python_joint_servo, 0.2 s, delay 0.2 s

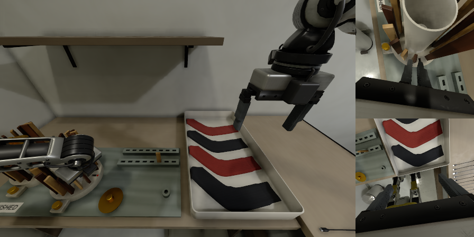R joints 129 51 -102 115 -60 97 -117, 353 -196 376, 0 0 -100, 0 -100 0, 110. L joints 93 67 -117 127 -128 91 -46, 368 363 131, 19 49 -85, 93 -37 0, 13. Torso joints 440. Base. Camera 128 2 550, 82 2 -58, 2 -100 0
right.servo_j([2.252, 0.896, -1.772, 2.007, -1.049, 1.701, -2.040])
right.gripper.move(0.110)
left.servo_j([1.623, 1.170, -2.039, 2.209, -2.228, 1.596, -0.800])
left.gripper.move(0.013)
torso.move(0.440)
base.move(0.000, 0.000, 0.000)

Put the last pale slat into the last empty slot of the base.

right.servo_j([2.253, 0.896, -1.771, 2.005, -1.047, 1.703, -2.040])
left.servo_j([1.626, 0.811, -1.946, 2.071, -2.000, 1.750, -0.547])
left.gripper.move(0.022)
torso.move(0.438)
